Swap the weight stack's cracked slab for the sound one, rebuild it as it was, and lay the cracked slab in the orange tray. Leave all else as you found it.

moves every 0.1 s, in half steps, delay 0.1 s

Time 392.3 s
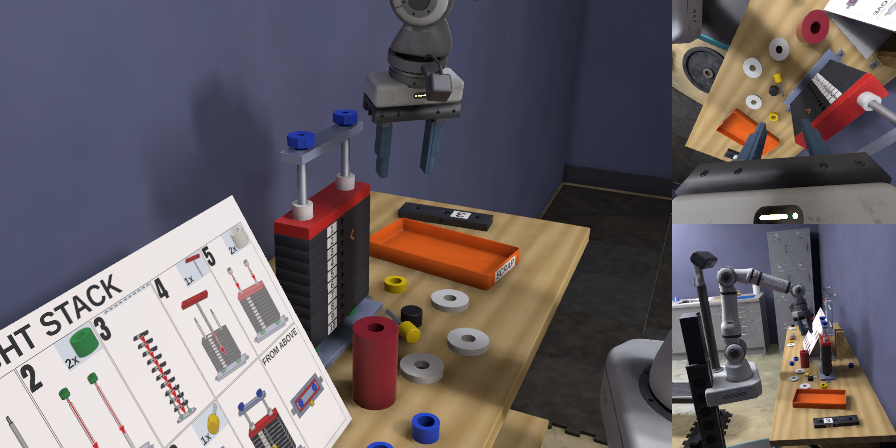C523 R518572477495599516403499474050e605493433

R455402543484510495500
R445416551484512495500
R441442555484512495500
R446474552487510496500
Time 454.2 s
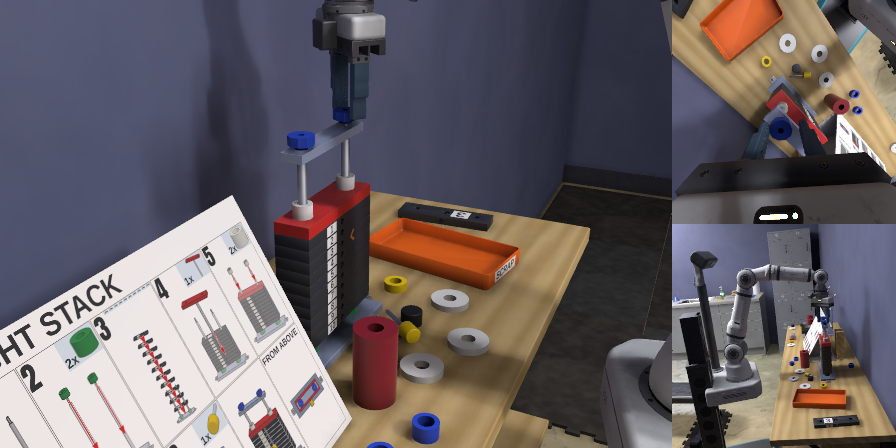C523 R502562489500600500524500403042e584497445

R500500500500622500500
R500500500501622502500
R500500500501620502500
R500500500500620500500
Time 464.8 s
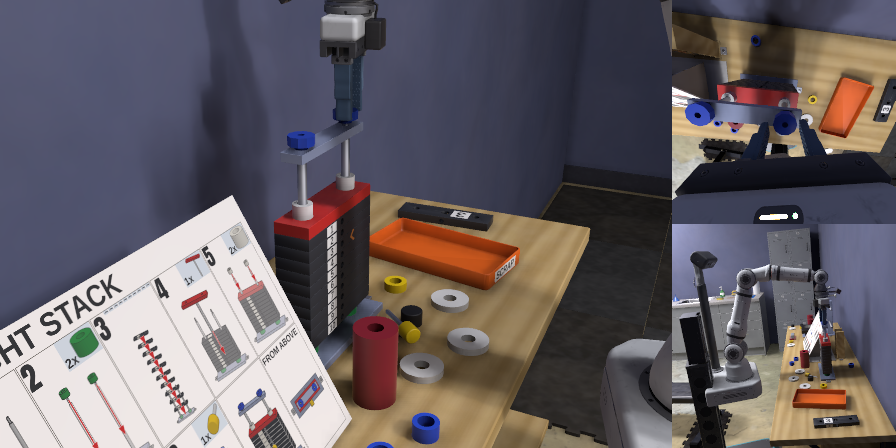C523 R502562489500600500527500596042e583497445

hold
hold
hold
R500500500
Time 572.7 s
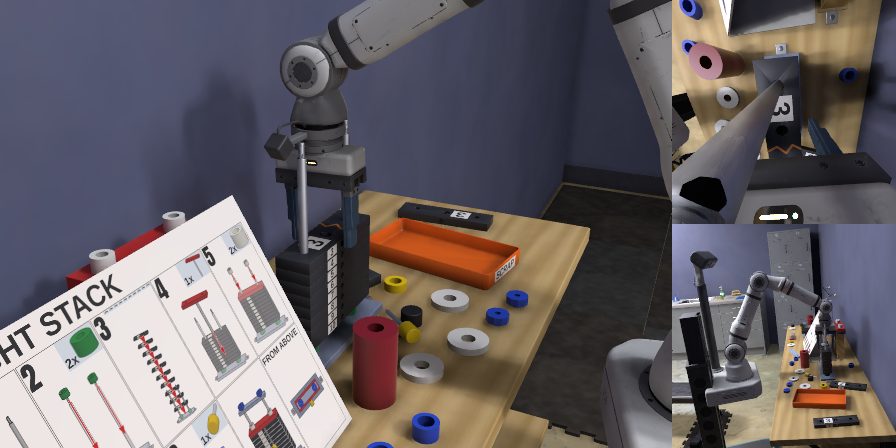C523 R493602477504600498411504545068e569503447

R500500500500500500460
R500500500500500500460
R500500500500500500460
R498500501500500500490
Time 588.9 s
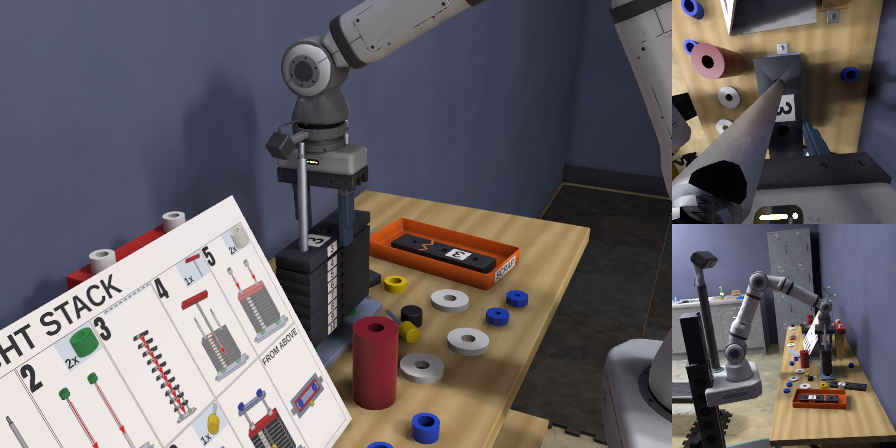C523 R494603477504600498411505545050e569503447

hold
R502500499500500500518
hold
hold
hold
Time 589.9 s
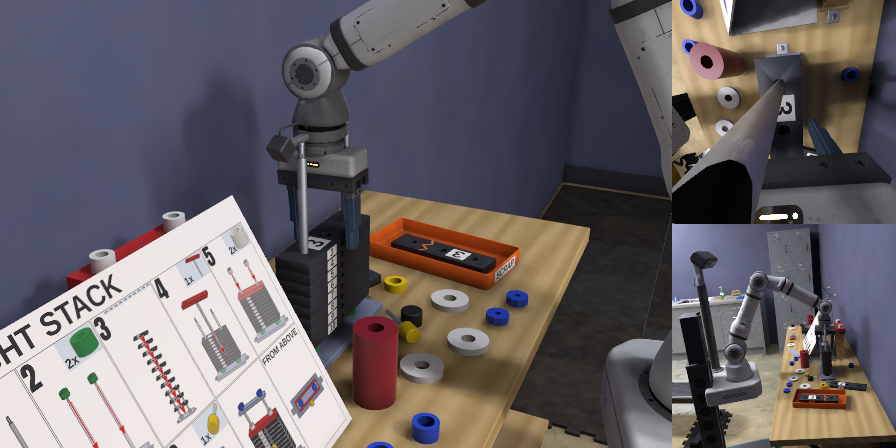C523 R494603477504600498411505545068e569502447

R501420502
R501396502
R501388502
R504396507500496500500
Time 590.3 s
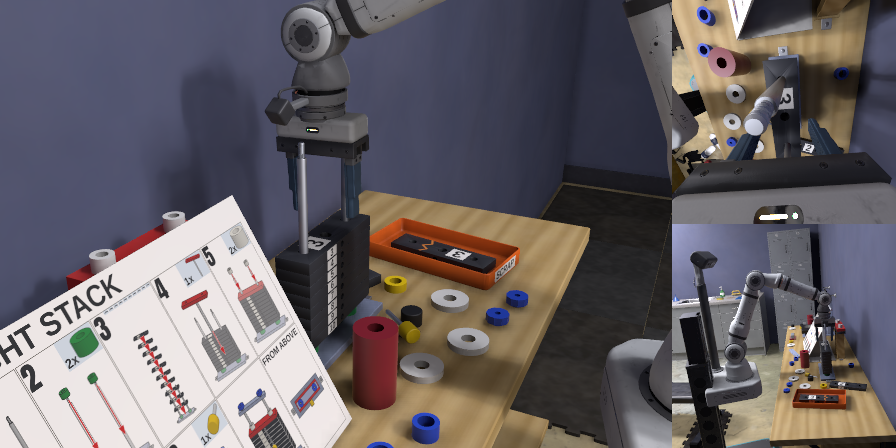C523 R494586477504600498411504545068e575500445

R515430524500484500500
R525466541498474501500
R531500556498466501500
R530520563498462501500
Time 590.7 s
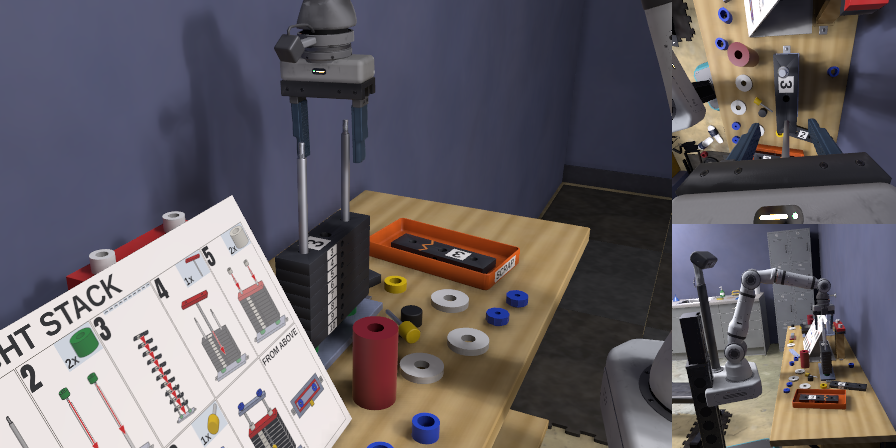C523 R497574482503600498406504534068e579498446

R524532569498460501500
R516536571498460501500
R508538572498460501500
R505542572498460501500
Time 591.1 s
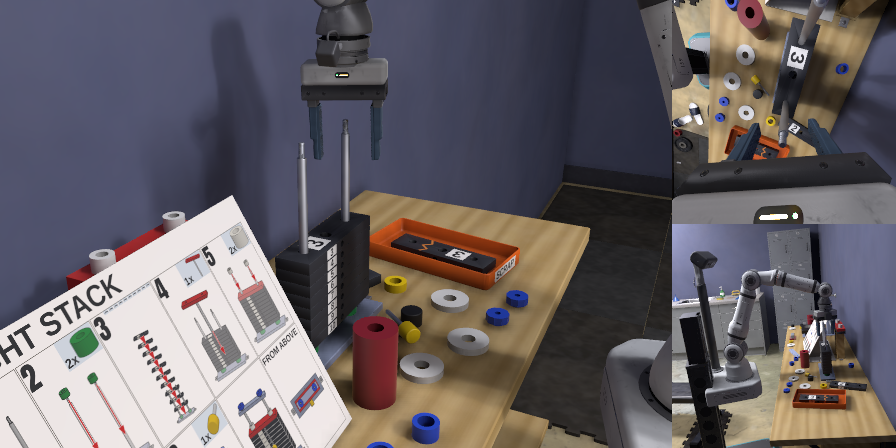C523 R502580496503600497400503507068e577500452

R502544571498460501500
R502546569498458501500
R499548568501458502500
R496554567501460502500
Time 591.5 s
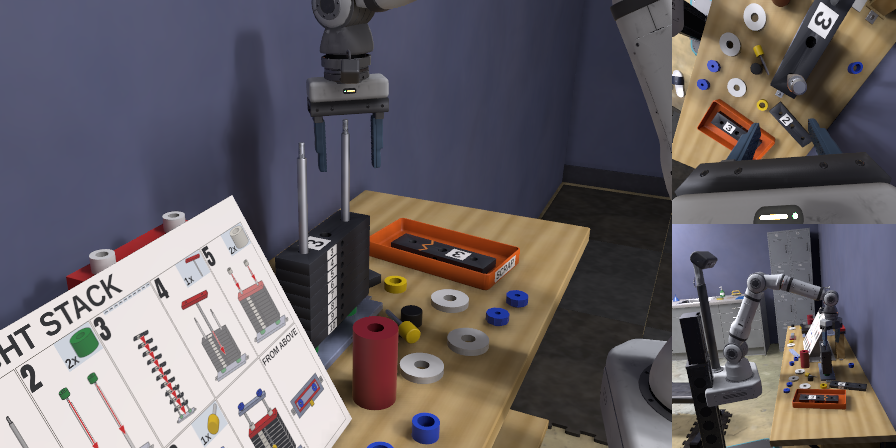C523 R502589510503600496402502478068e571505460

R493564560501460502500
R485574555501460502500
R480586548502460504500
R479594547504460503500
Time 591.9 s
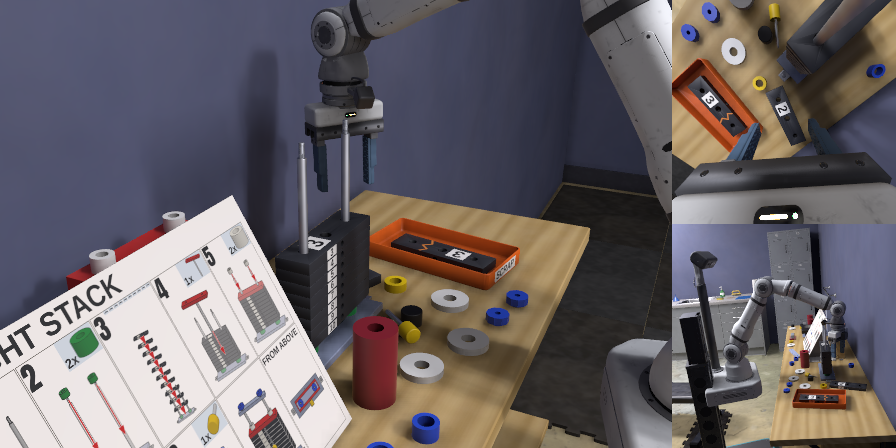C523 R500602522503600498412501452068e564512469

R481602541504464503500
R482604531502470504500
R488586520502482504500
R496562509501490502500
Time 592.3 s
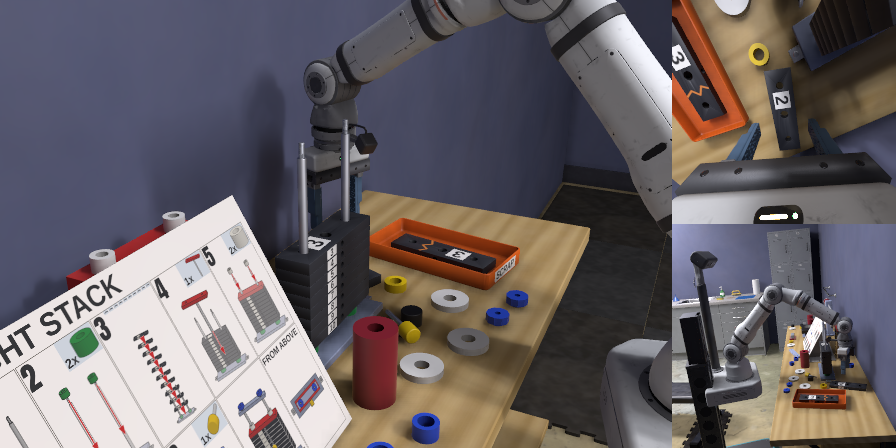C523 R496623530501600499426500433068e557521477

R499530503
R500512500
hold
hold
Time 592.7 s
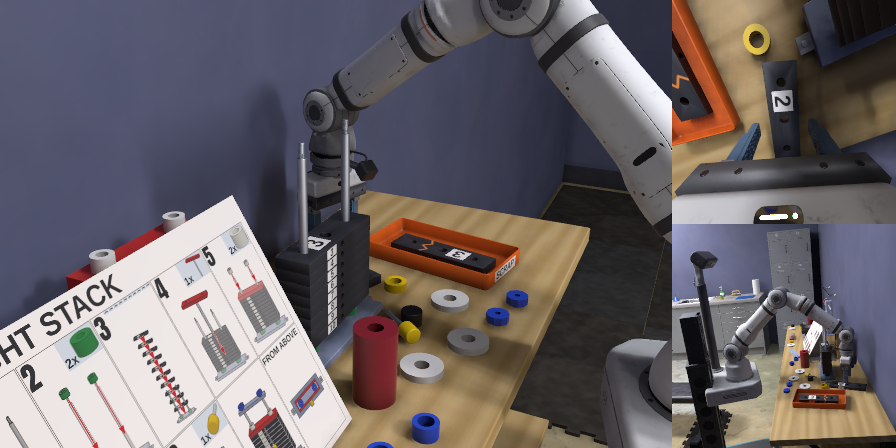C523 R495629530500600500427500431068e556522478

hold
R500512500
R500526500
R498540501
R498542501
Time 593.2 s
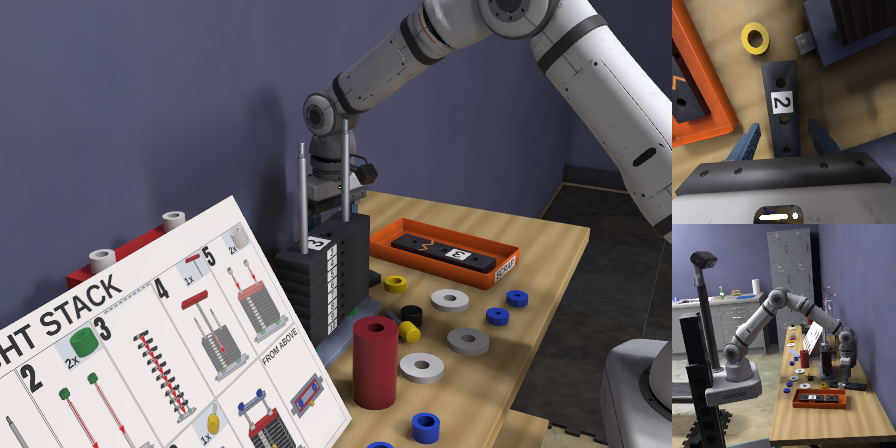C523 R495632531500600500427500431068e554524479

R500536500
R500526500
R500514500
hold
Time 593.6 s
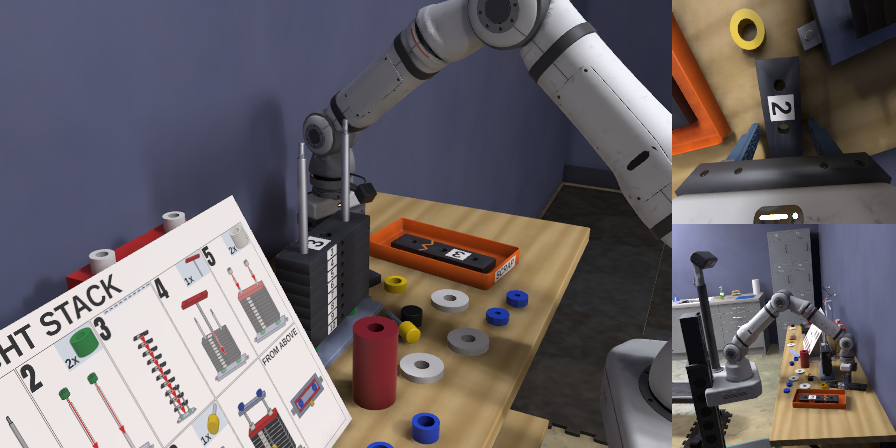C523 R495639531500600500427500431068e553527481

hold
hold
R500500500501500502460
R500500500501500502460
R502500499500500500460
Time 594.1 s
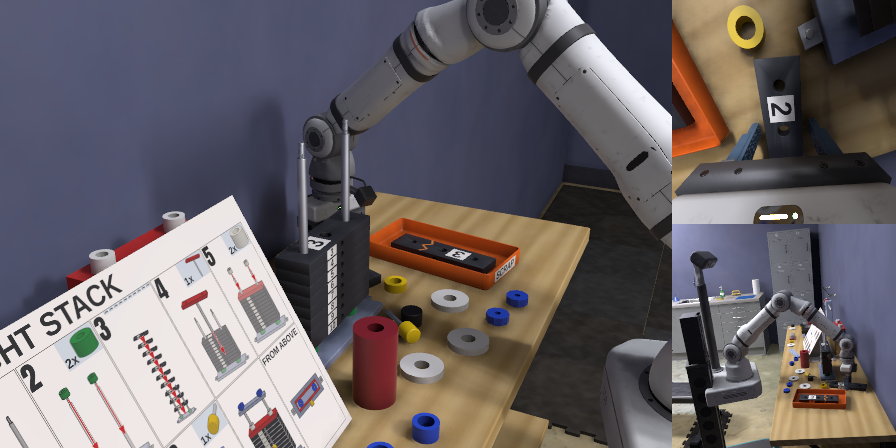C523 R495639531500600500427500431067e553527481

R502500499500500500460
R500500500500500500460
R500500500500500500490
R500492500500500500490
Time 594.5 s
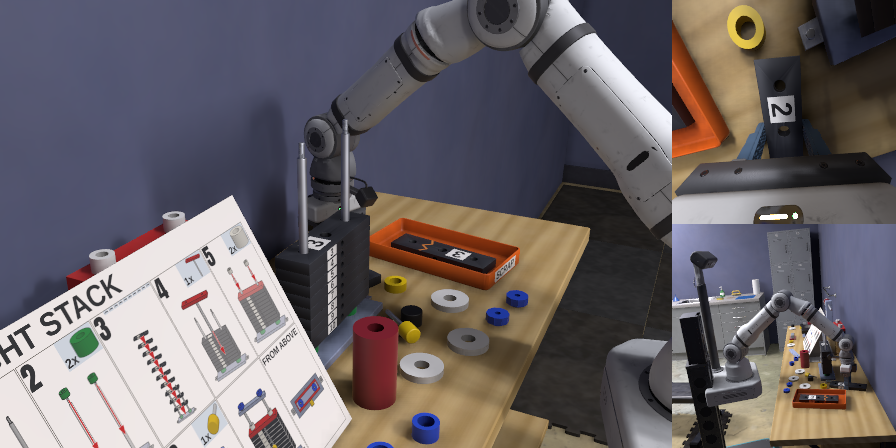C523 R495639531500600500427500431050e553527481

R500482500500502500490
R500462500
R500438500
R500408500500502500500
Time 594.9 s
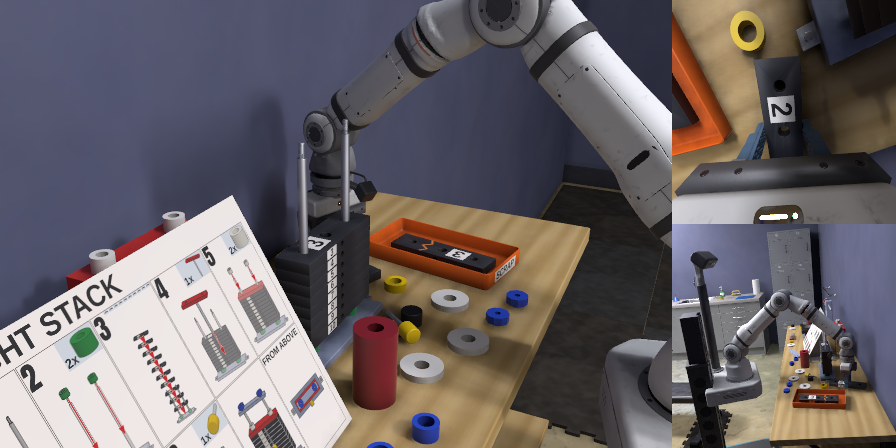C523 R495634531500600500427500432050e554524479

R502388495500506500500
R502374490500514500500
R505374484500524500500
R504376482499530498500
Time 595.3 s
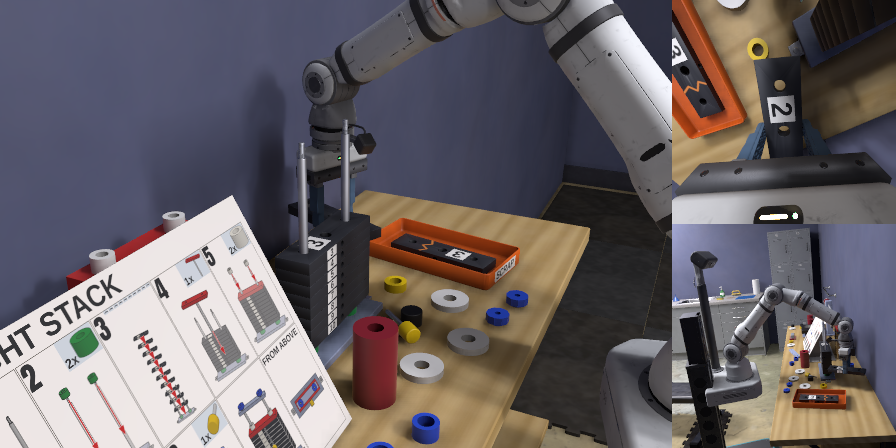C523 R496612529500600499421500439050e561516473

R505378479499534498500
R504378478497534499500
R506376477498536501500
R506378477498536501500
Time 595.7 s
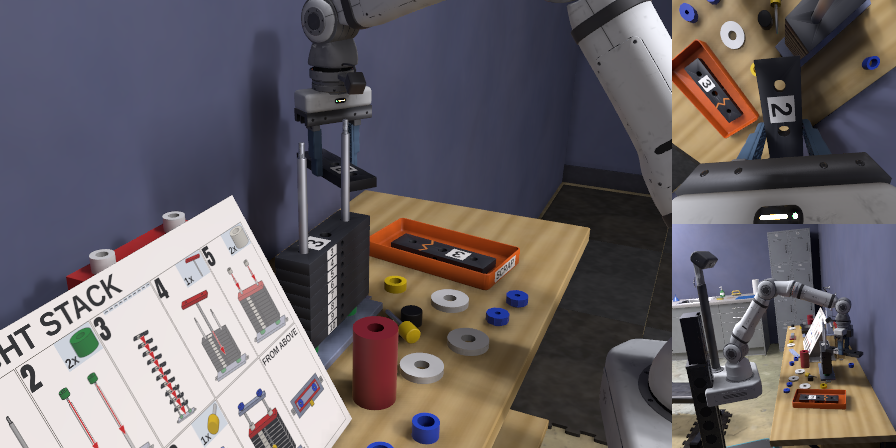C523 R497591525501600498410500457050e565511469

R505378475498536501500
R504382469497538499500
R502386461499538498500
R501404445500540500500
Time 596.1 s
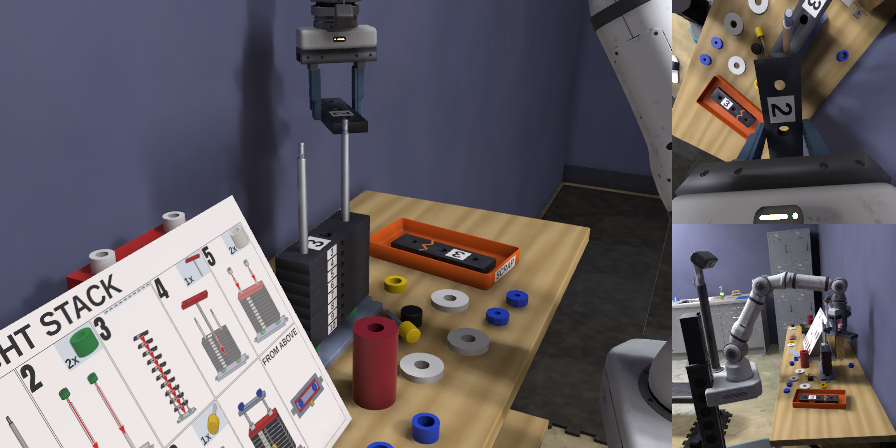C523 R498566518501600496401500485050e570506463

R497426428501540502500
R494448413503540501500
R490462402503538501500
R490472397502538499500
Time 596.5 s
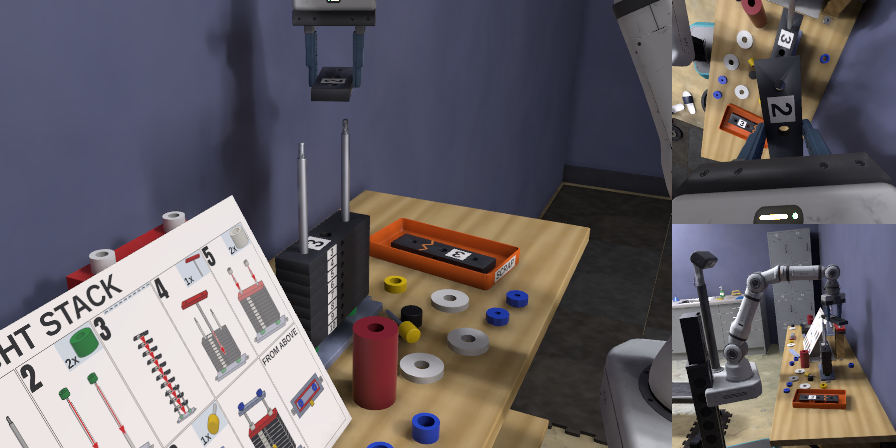C523 R497555505500600497400500509050e574502456

R492476396502538499500
R492488401503538501500
R493504407503536501500
R495520428502528499500
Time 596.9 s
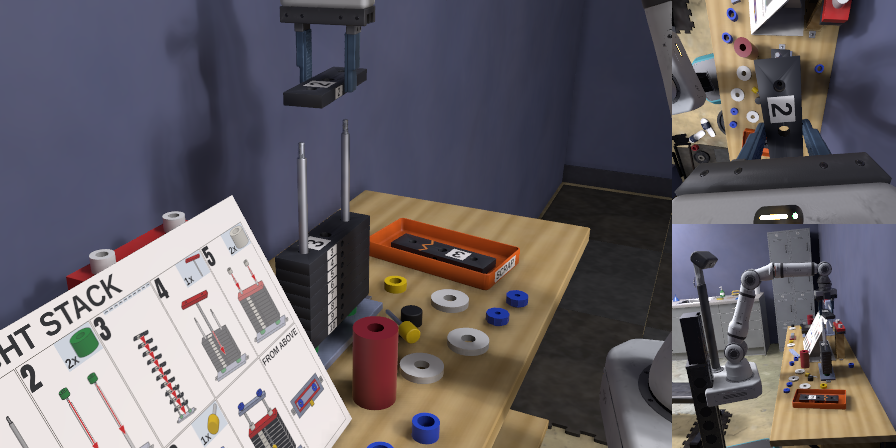C523 R495554482499600500408500538050e580498444

R496532457502516499500
R498530483500506500500
R501514497
R503498501
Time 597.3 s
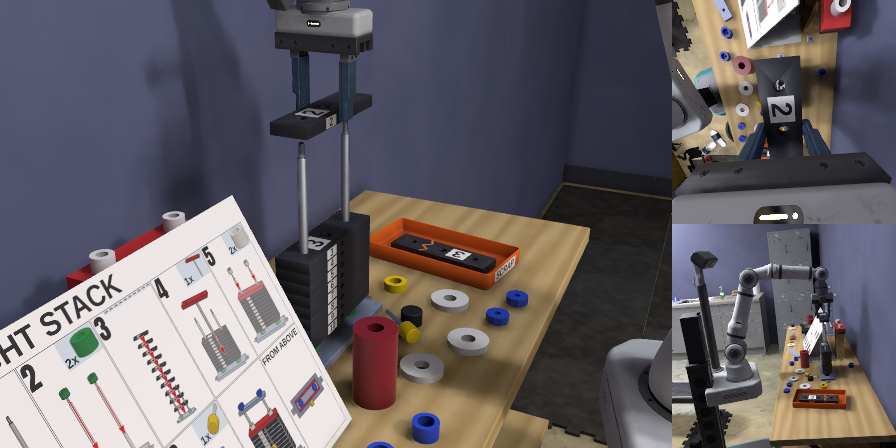C523 R494560476500600500411500545050e581497443

hold
hold
R501504497
R501516497
R501526497
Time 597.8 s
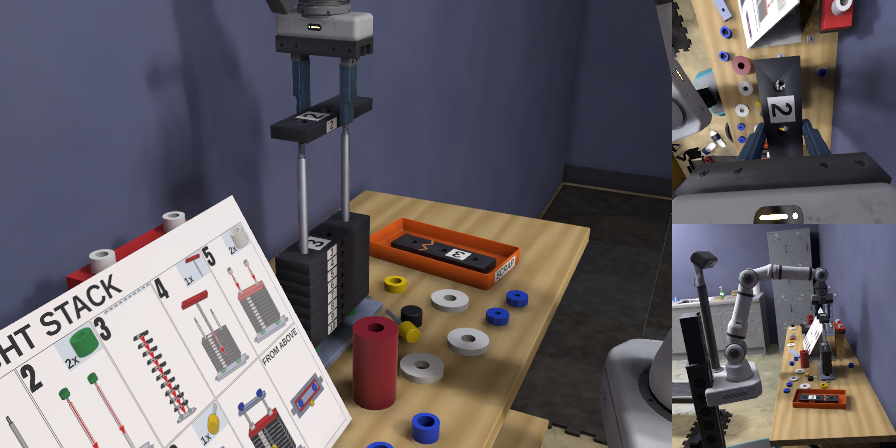C523 R494561476500600500411500545050e581497443

R500528500
R501534502
R503542501
R502556499
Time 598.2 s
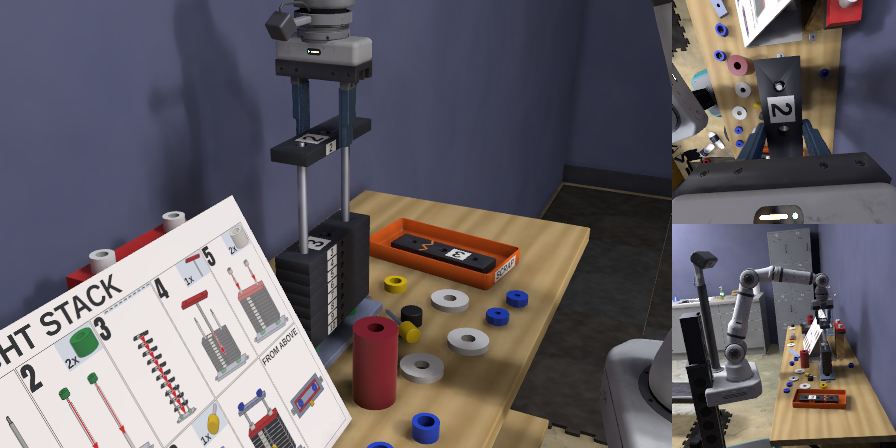C523 R494570476500600500411500545050e580498443

R502566499
R502574499
R503576501
R502572499
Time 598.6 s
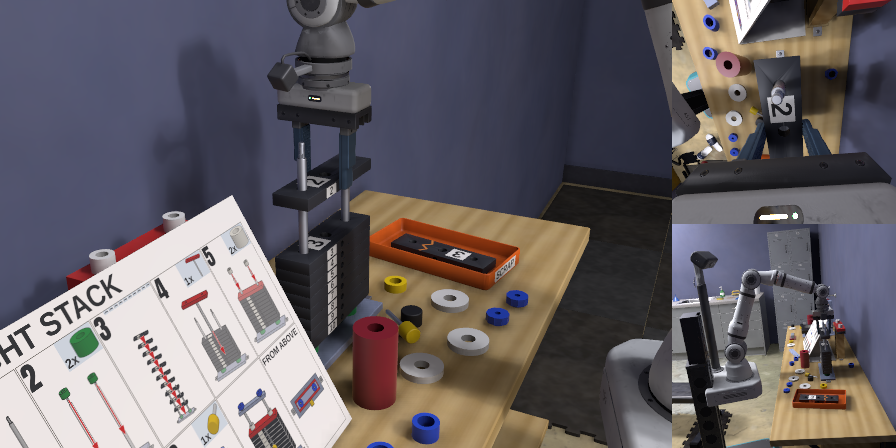C523 R494586476500600500411500545050e577499444

R502568499
R502554499
R502538499
R500516500
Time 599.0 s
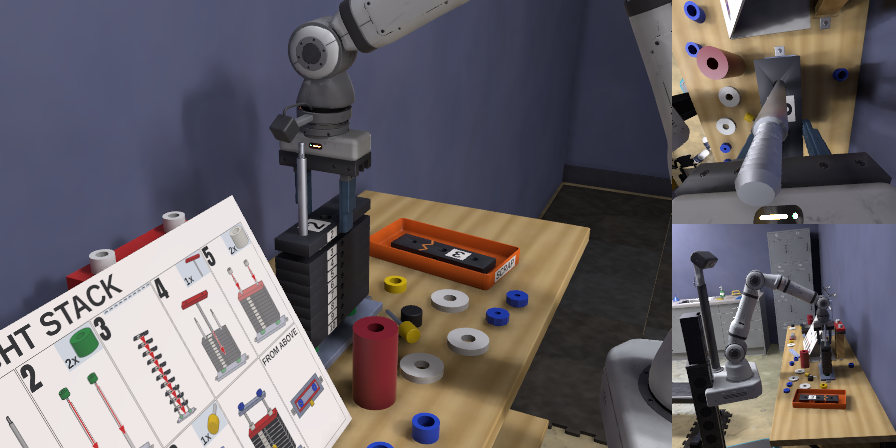C523 R494599476500600500411500545050e573501446

hold
hold
R502494499
hold
hold
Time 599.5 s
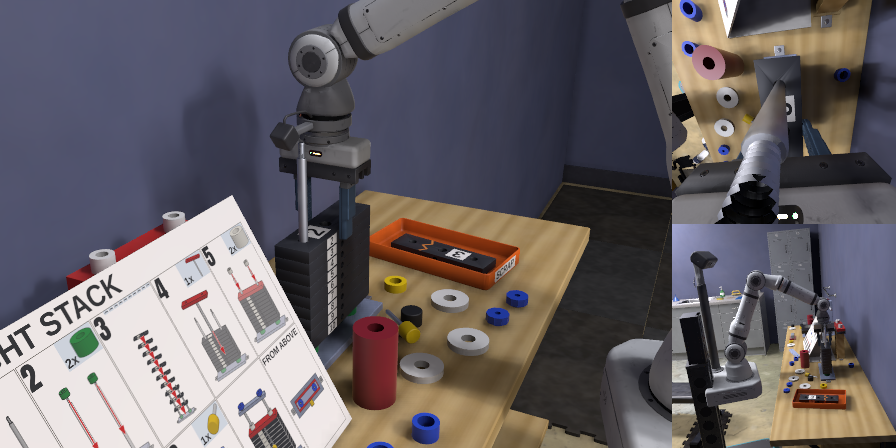C523 R494599476500600500411500545050e572501446

hold
R500500500500500500518
hold
hold
hold
